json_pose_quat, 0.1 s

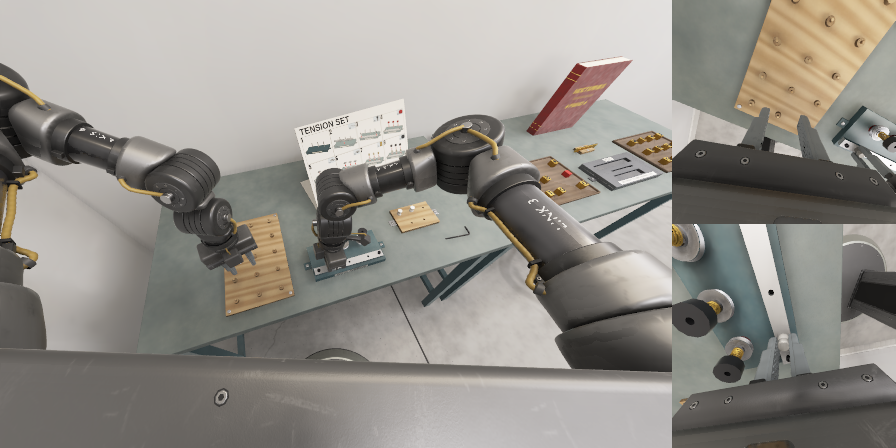R 413 30 45, -3 6 -100, -94 -33 1, 14. L 371 254 118, 0 0 -100, 56 -83 0, 40. Base. Camera 123 2 654, 59 2 -81, 3 -100 0
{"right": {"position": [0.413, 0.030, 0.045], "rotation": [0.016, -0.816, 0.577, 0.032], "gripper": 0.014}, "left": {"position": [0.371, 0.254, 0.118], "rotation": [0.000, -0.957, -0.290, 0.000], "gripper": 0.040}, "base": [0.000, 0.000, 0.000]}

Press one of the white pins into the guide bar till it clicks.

{"right": {"position": [0.414, 0.030, 0.044], "gripper": 0.000}, "left": {"position": [0.372, 0.254, 0.118]}}
